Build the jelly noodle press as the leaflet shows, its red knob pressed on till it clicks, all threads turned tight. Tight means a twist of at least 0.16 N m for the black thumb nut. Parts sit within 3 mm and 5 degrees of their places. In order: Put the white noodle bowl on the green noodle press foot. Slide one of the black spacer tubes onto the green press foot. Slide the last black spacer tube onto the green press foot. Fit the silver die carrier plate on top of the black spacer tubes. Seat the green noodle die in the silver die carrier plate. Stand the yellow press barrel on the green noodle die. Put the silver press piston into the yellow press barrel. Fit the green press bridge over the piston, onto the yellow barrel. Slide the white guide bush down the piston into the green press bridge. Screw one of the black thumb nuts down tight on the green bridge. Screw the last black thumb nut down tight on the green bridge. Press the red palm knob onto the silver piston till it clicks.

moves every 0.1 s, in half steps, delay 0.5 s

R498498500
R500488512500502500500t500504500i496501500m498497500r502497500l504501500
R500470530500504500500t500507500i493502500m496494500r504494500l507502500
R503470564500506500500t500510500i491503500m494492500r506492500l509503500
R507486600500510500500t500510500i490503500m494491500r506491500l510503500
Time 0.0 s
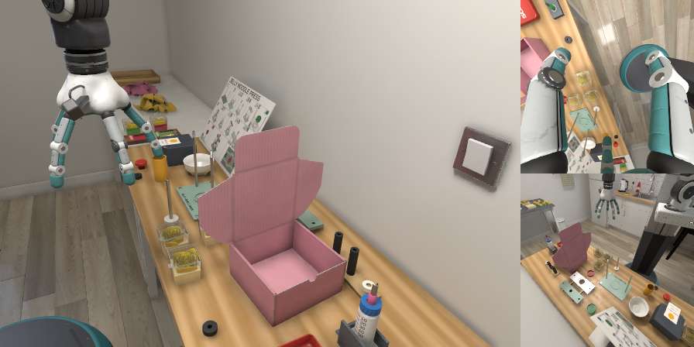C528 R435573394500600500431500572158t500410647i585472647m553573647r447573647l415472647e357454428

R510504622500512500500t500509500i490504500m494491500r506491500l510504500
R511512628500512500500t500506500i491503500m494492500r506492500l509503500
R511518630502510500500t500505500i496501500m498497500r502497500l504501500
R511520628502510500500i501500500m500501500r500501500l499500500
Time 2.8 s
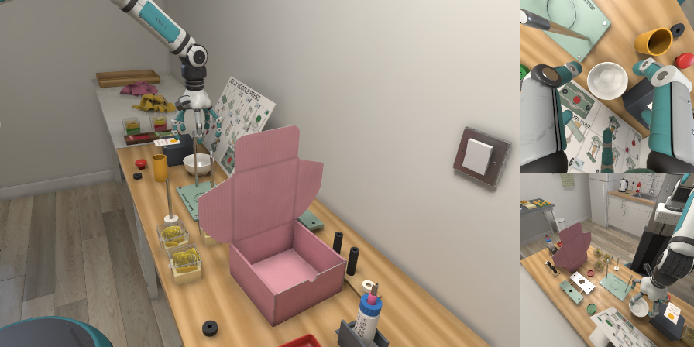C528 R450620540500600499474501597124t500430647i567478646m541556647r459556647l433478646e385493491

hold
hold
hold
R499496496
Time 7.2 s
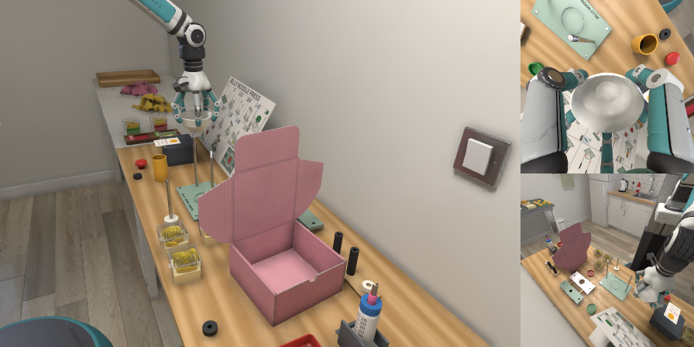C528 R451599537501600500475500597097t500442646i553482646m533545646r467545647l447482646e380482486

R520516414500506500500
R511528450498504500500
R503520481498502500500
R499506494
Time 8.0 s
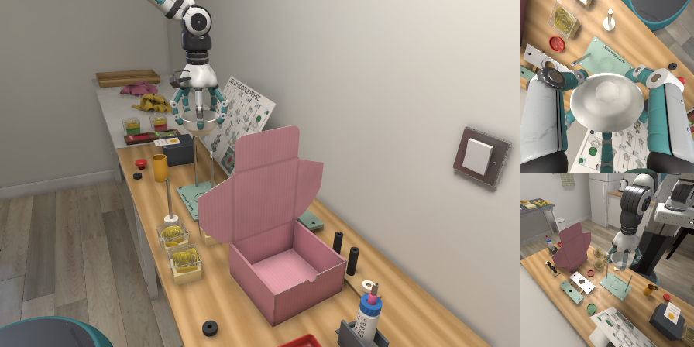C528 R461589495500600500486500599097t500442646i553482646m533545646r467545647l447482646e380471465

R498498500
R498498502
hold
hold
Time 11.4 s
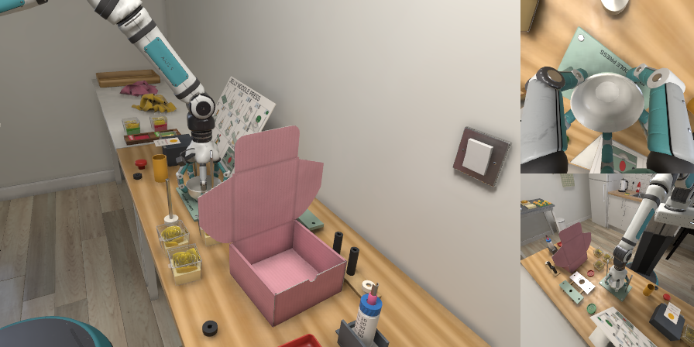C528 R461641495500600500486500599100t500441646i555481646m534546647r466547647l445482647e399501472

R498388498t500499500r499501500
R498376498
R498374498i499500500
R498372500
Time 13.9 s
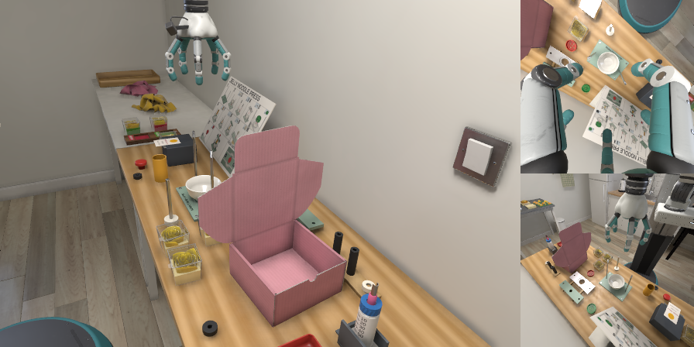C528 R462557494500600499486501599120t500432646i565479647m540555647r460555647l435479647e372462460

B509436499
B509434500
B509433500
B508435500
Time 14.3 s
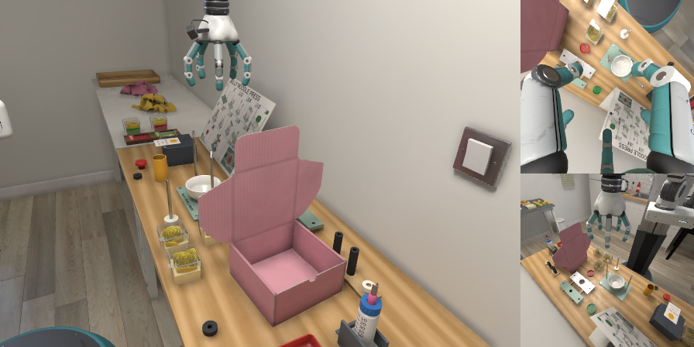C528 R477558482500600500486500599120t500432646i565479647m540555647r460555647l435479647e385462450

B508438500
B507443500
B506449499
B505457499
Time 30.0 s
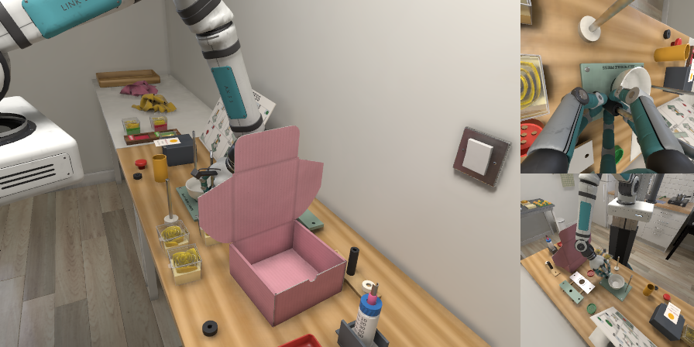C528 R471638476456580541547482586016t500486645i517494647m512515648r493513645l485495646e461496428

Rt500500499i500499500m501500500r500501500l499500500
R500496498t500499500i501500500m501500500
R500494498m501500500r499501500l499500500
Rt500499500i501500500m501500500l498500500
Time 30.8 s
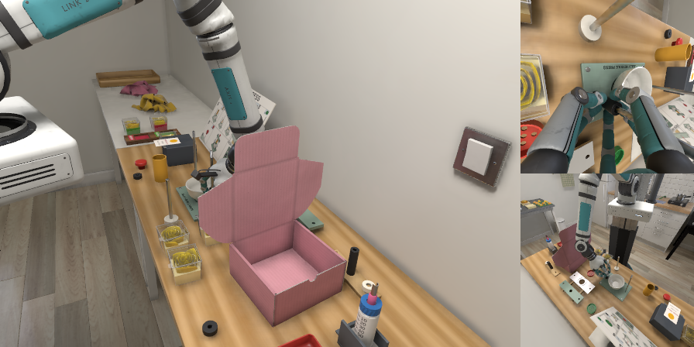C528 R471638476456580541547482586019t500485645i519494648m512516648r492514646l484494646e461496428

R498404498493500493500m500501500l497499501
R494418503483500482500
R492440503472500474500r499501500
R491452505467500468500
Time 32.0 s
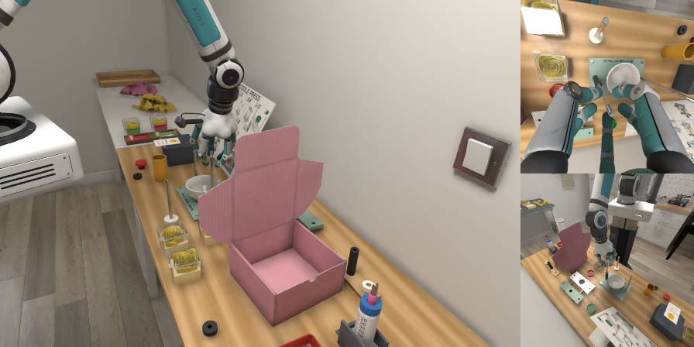C528 R470608477484598514543494590035t500475647i525492647m516521647r485521647l476492647e434466426

R618468495
R624490494
R626496492
R625498484500498500500
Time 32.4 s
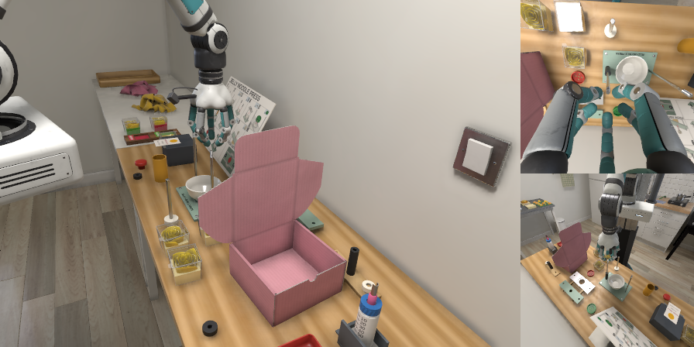C528 R475591477500600499543501590035t500475647i525492647m516521647r485521647l476492647e425459422

R621498472
R617500457
R611500441502498498500
R600500425
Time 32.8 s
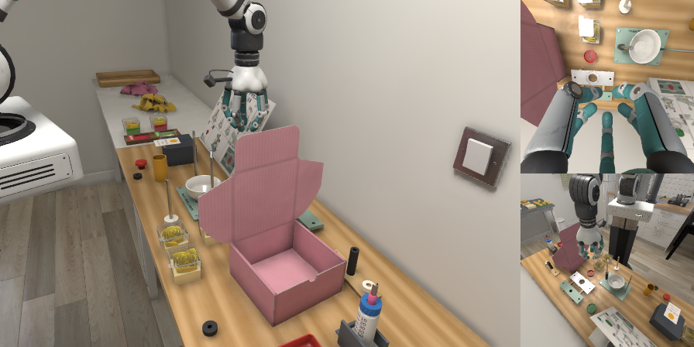C528 R497585477500600499542501591035t500475647i525492647m516521647r485521647l476492647e433464422

R588498410
R572498397
R560498388
R554500385500498498500
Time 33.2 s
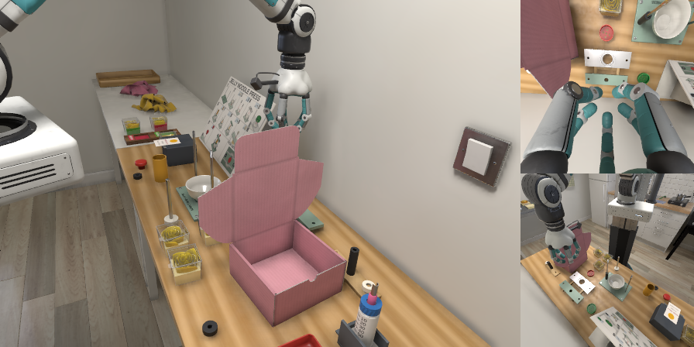C528 R523585471499600499541502591035t500475647i525492647m516521647r485521647l476492647e448475422

R548506386
R545524390500498500500
R540548399
R529580423
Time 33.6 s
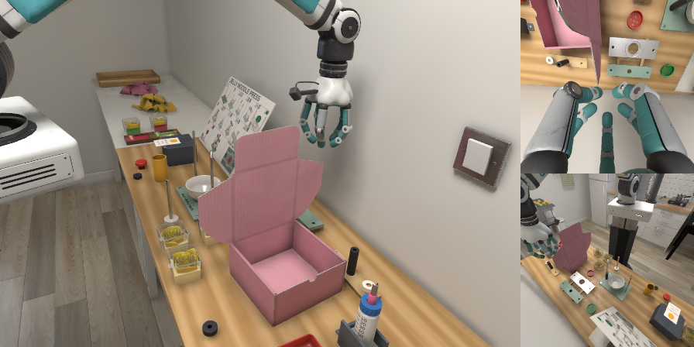C528 R544585449499600499540501592035t500475647i525492647m516521647r485521647l476492647e459481412

R519604449500498498500
R509616476
R499614492
R496592499
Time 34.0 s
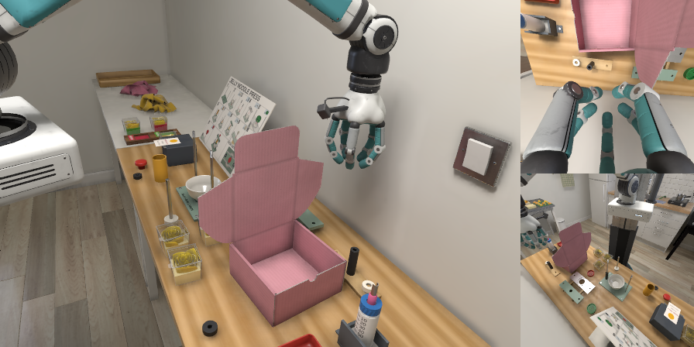C528 R554587427500600500539500592035t500475647i525492647m516521647r485521647l476492647e463484404

R496564501
R496532501
hold
R498496500
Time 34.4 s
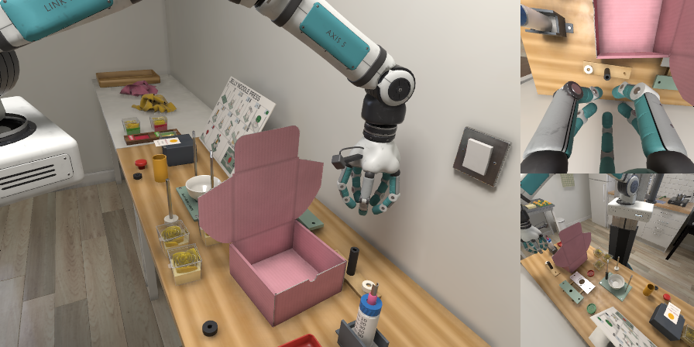C528 R559612415499600500538500593035t500475647i525492647m516521647r485521647l476492647e473499400

hold
hold
hold
hold
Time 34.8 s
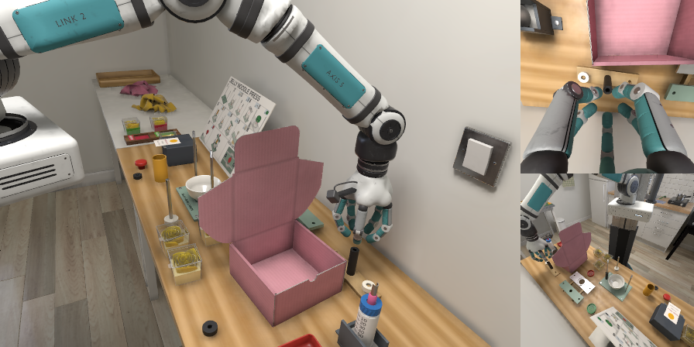C528 R558624415500600500538500593035t500475647i525492647m516521647r485521647l476492647e475505401

R496496503
hold
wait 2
R495522497
R495546495
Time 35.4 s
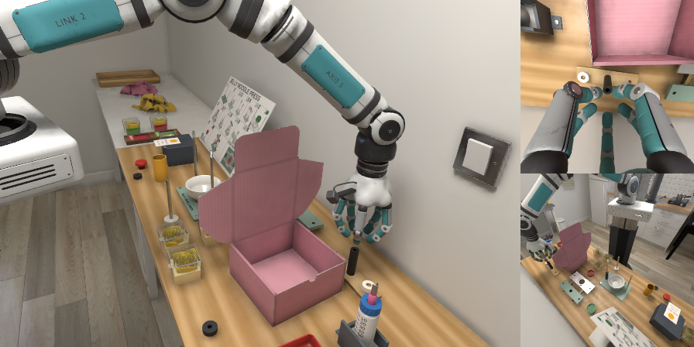C528 R558624415500600500538500593035t500475647i525492647m516521647r485521647l476492647e474504401

R495558497
R498556498
R496544501
R496528501
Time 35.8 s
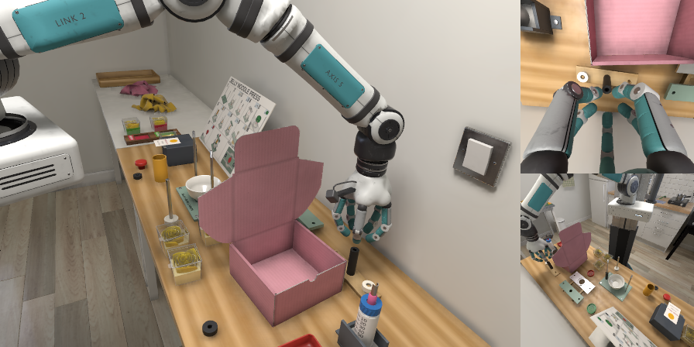C528 R558624416500600500538500593035t500475647i525492647m516521647r485521647l476492647e474504401

R498512500
R498504498
hold
hold
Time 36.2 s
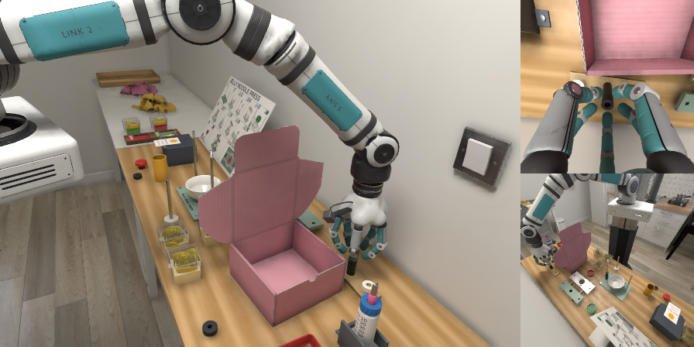C528 R558636415500600500538500593035t500475647i525492647m516521647r485521647l476492647e477512401

Rt500502500i497501500m498498500r501498500l502501500
Rt500505500i494502500m496495500r503496500l505502500
Rt500509500i491503500m494493500r505493500l509503500
Rt500505500i494502500m496495500r503496500l506502500
Rt500505500i493502499m496495499r503495500l506502499
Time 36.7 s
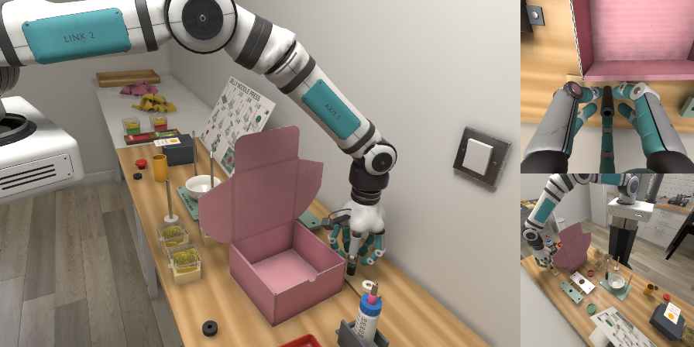C528 R558639415500600500538500593035t500475647i525492647m515521647r485521647l476492647e477515401

Rt500501500i497501499m498497499r501498499l503501499
Rt500505498i493502497m496494497r504494497l507502497
Rt500507496i490503494m494491494r506492494l510504494
R498492500t500509495i488504493m493490493r507490494l512504493
R498470500r506491494
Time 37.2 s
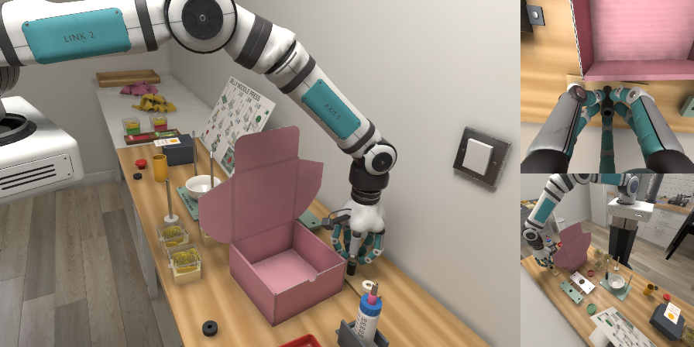C528 R558639415500600500538500593022t500482647i518495647m511515647r489516647l482494647e477515401

R498440500500498500500t500507496
R498406500500496500500
R499384504500492500500
R501376524500488500500
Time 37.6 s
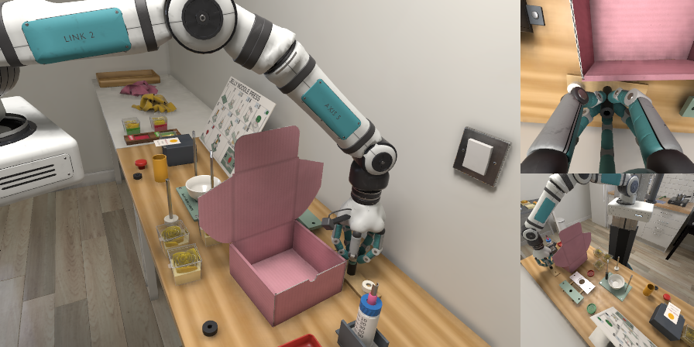C528 R558639415500600500538500593016t500484646i514495646m509513646r490513646l485495646e477515401

R505384548500488502500
R511408577500488502500
R515436603500486500500
R505460618500488500500
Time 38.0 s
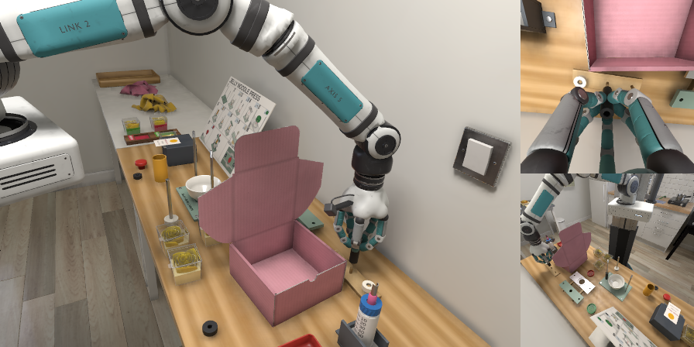C528 R558628415500600500536500593015t500484646i514495646m508512646r491513645l486495646e475506401

R487474621500490500500
R456478614500490500500
R428476602502490500500
R410472588502488500500
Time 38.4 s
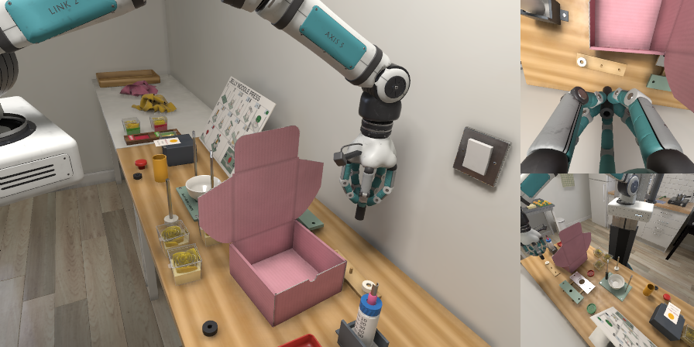C528 R560604425500600500528500596015t500484646i514495646m508512646r491513645l486495646e470496404

R400474579500486500500
R395476572500486500500m495490494r505492495
R390476567500488502500
R388476561500490502500
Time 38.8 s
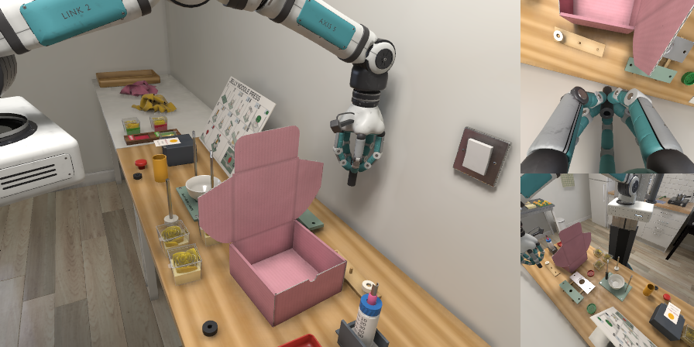C528 R558598450500600499520501598015t500484646i514495646m508512646r491513645l486495646e468499416

R385476557500490500500
R385476553500490500500
R385476553500490502500
R386476553502490502500
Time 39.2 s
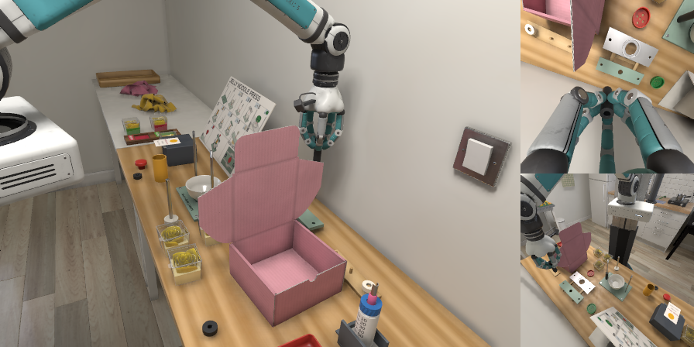C528 R534592471500600500509500600015t500484646i514495646m509512646r491513645l486495646e454482425

R386476553502490502500
R386476553500490502500
R385476553500490502500r504492495
R385476553500488502500
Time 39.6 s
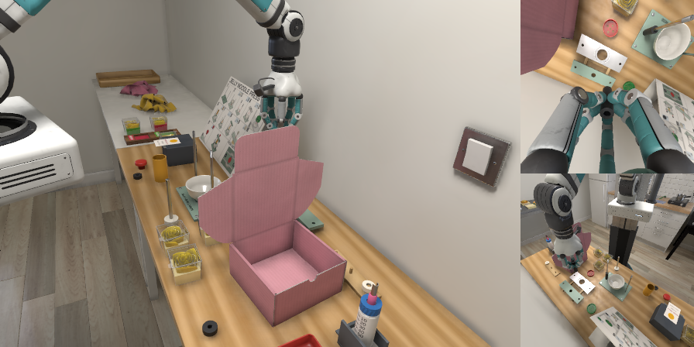C528 R513587482501600499503501600015t500484646i514495646m509512646r491513645l486495646e443474427

R386478553500488502500
R388484553500488500500
R394496548500488500500
R422514536500492502500
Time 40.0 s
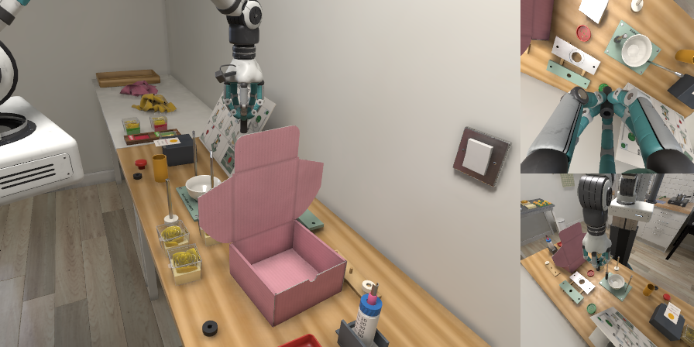C528 R488583495500600500495500600015t500484646i514495646m509512646r491513645l486495646e430466430

R456526519500496502500
R485520506502498502500
R496506499
R499498496
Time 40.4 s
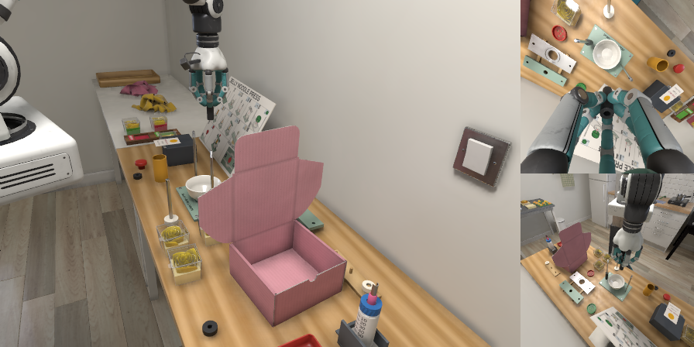C528 R463579507500600500486500599015t500484646i514495646m509512646r491513645l486495646e419463432

hold
hold
hold
R503500495i489505493r503492496l512504493
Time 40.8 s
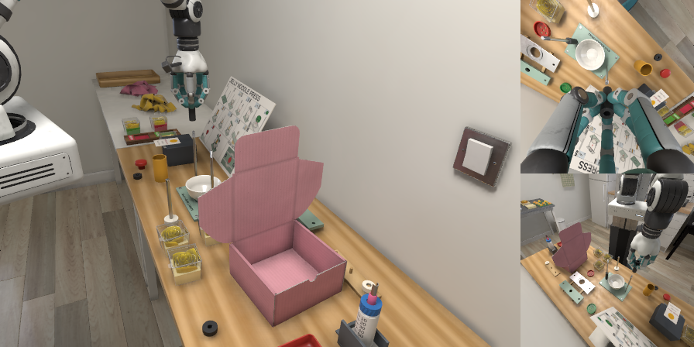C528 R452583513500600500482500598015t500484646i514495646m509512646r491513645l486495646e415464436

R503500493
hold
hold
hold
R502514498498500498500
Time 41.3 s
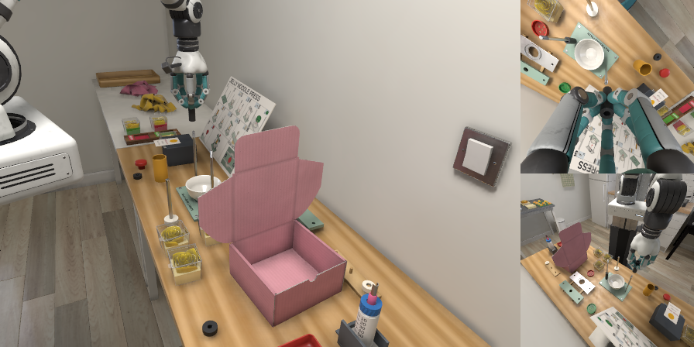C528 R452583513500600500482500598015t500484646i514495646m509512646r491513645l486495646e415464436

R502530498496500499500
R500536498496500499500
R499530496
R499522496
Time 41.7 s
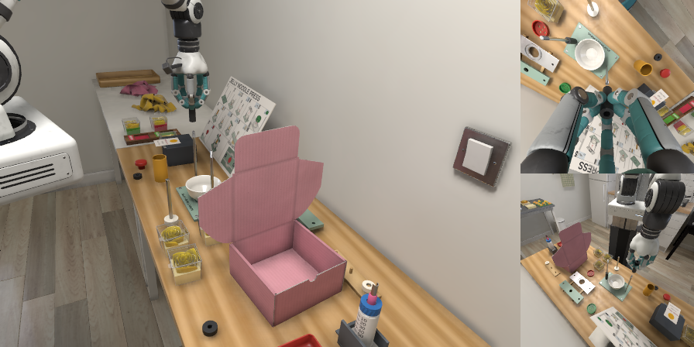C528 R452583513500600500482500598015t500484646i514496646m509512646r490512646l486495646e416464436

R499516496
hold
hold
hold
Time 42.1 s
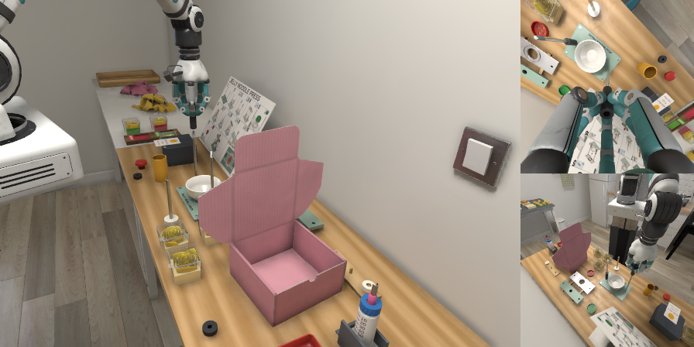C528 R452590513501600497482503598015t500484646i514496646m509512646r490512646l486495646e417467439

hold
R500516498i490504494r505493496
R500530498
R500524498
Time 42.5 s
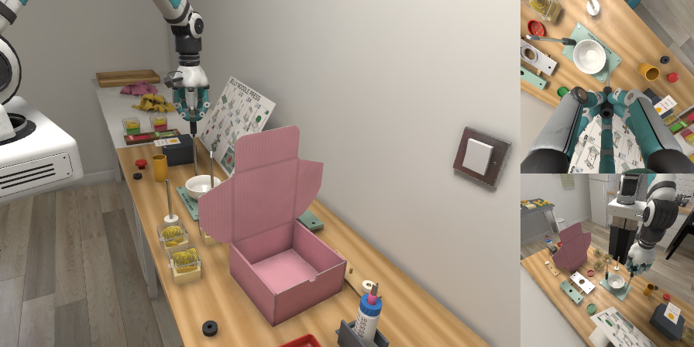C528 R452593513501600498482503598015t500484646i514496646m508512646r490512646l486495646e417468441

hold
hold
hold
hold
hold
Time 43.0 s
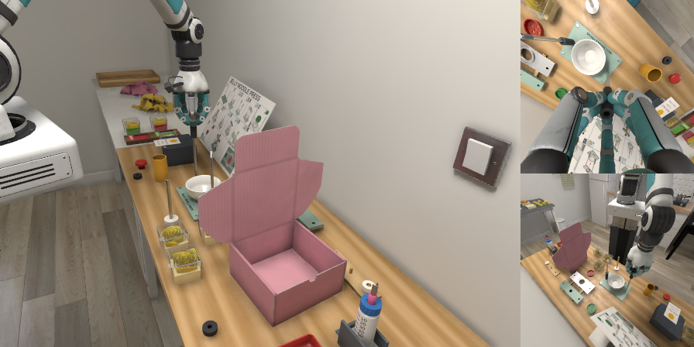C528 R452597513501600497482503598015t500484646i514496646m509512646r491513646l486495646e418470442

R499522496
R499542496498500498500
R498546498490500489500
R496536501483500480500
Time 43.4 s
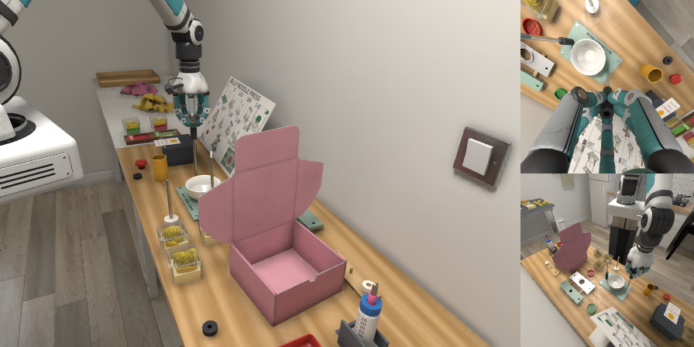C528 R452597513501600498482503598015t500484646i514496646m509512646r491513646l486495646e418470443

R496532501478500475500
R496532501476498473500
R496536501476498473500
R496536501476500473500m496491495r503493496
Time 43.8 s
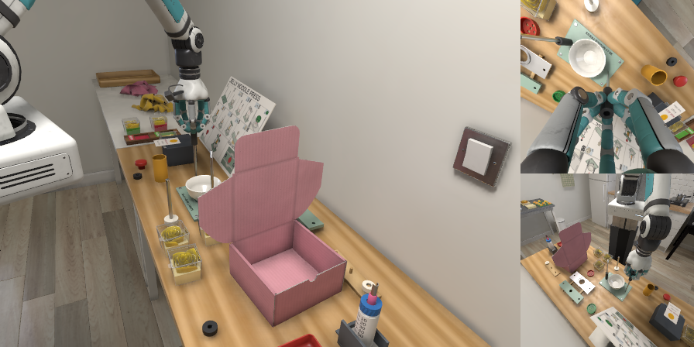C528 R452603513502600496482504598015t500484646i514496646m509512646r491513646l486495646e419472445

R496536501476500471500i491504495m497492496l514505491
R496538501478500471500
R498542498480500475500
R498546498483500480500t500509495i492506495m495493496r503495497l516505490
